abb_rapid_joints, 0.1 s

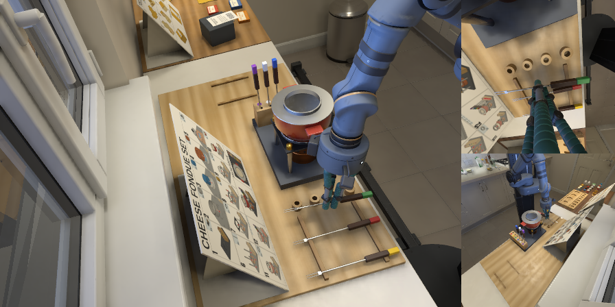R joints 61 -92 39 122 13 12 54, 439 57 870, 10 12 -99, -67 -73 -16, 8. Torso joints 792. Base. Camera 487 617 1662, 20 -65 -73, -98 -16 -13
MoveAbsJ [61.3,-91.6,38.9,122.4,13.1,12.0,54.3], vmax, fine, tool0;
g_MoveTo 7.7;
Set_torso [792.2];
Set_base [0.0,0.0,0.0];

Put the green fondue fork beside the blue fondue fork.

MoveAbsJ [67.5,-92.4,35.1,119.0,24.1,22.2,41.5], vmax, fine, tool0;
g_MoveTo 0.0;
Set_base [0.1,-0.2,0.0];
